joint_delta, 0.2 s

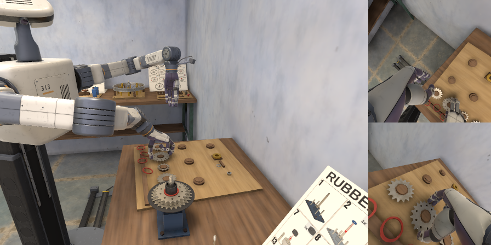R joints 88 -2 -111 97 46 -57 78, 450 176 33, 2 -2 -100, 77 64 0, 74, tips 15 2 125, 24 92 126, 6 91 125, -10 40 66, -21 39 59. L joints 97 77 -82 106 100 -100 131, 470 363 239, 12 -67 -74, 13 -73 68, 31, tips 24 -57 117, 21 -103 125, 4 -103 125, -12 -104 122, -28 -102 103. Torso joints 679. Base. Camera 734 -654 526, -19 91 -36, 98 21 0

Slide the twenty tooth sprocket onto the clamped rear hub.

R497500499499497501500499t500502500i500499500m500498500r500500500l501500500 L500499500499500500499499t500500500i500500500m500500500r500500500l500500500 B500500500
